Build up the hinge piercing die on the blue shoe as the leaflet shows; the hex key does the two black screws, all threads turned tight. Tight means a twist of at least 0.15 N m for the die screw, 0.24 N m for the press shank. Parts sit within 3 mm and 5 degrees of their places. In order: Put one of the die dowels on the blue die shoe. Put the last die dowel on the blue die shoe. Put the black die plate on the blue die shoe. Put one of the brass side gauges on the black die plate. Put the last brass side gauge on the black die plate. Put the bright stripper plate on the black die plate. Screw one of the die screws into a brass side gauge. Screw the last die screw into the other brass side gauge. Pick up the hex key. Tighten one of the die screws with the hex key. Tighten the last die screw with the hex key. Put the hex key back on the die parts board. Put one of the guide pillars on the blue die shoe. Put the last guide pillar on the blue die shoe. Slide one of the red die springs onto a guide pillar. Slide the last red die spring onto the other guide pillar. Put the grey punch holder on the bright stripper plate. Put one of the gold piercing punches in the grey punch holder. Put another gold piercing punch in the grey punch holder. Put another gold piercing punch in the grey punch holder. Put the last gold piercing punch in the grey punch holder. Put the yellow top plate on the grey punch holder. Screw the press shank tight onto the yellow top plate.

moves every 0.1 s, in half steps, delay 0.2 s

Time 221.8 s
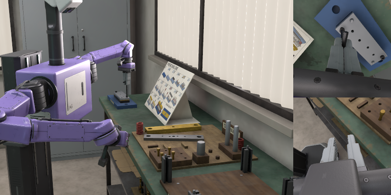C515 R476630579522550584597500474022e386587505 L469625809500600500418500558006e400587764

hold
L500500500500544500500
L500500500500590500500
L500500500500628500500
L501500499500642500500
L501500499500646500500
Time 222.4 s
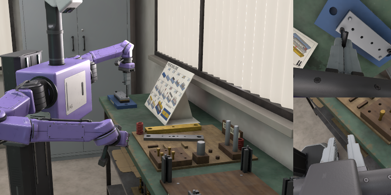C515 R476630579522550584597500474022e386587505 L469625809500600500437500578006e400586764

L501500499500646500500e497462497
L501500499500646500500
L499500499500646500500
L499500499501648501500
L499500499501648501500
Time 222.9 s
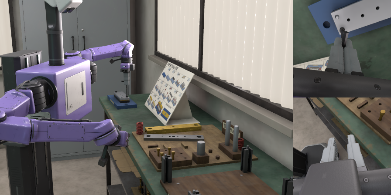C515 R476630579522550584597500474022e386587505 L469625809500600500533500594006e399580763

L499500499501648501500
L499500499501648501500e497470494
L500500500500648500500
L500500500500646500500
L499500501499646501500
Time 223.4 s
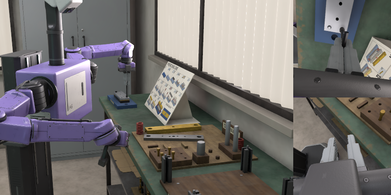C515 R476630579522550584597500474022e386587505 L469625808500600500598500520005e399575763

L499500501500646500500
L499500501500648500500e500476494
L499500501500648500500
L499500501501648499500
L499500501500648500500
